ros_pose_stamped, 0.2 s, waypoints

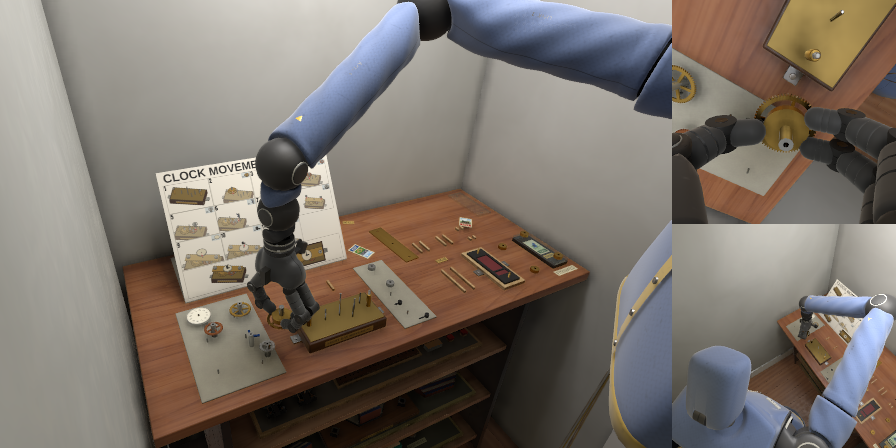R 739 51 952, 1 1 -100, -100 7 -1, 32, tips 0 -28 158, 15 27 160, -15 26 160. Base. Camera 294 612 1630, 42 -74 -53, -86 -52 4
pose: {position: {x: 0.7393, y: 0.0511, z: 0.9525}, orientation: {x: -0.682, y: 0.731, z: 0.001, w: 0.006}}
gripper: {position: 0.0320}
thumb: {thumb_x: 0.0000, thumb_y: -0.0280, thumb_z: 0.1583}
index: {index_x: 0.0152, index_y: 0.0271, index_z: 0.1599}
middle: {middle_x: -0.0152, middle_y: 0.0260, middle_z: 0.1600}
base: {forward: 0.0000, left: 0.0000, turn_left: 0.000}

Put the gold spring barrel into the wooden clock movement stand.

pose: {position: {x: 0.7108, y: -0.0043, z: 0.9602}, orientation: {x: -0.719, y: 0.695, z: 0.001, w: 0.000}}
gripper: {position: 0.0172}
thumb: {thumb_x: 0.0000, thumb_y: -0.0182, thumb_z: 0.1541}
index: {index_x: 0.0152, index_y: 0.0183, index_z: 0.1566}
middle: {middle_x: -0.0152, middle_y: 0.0172, middle_z: 0.1566}
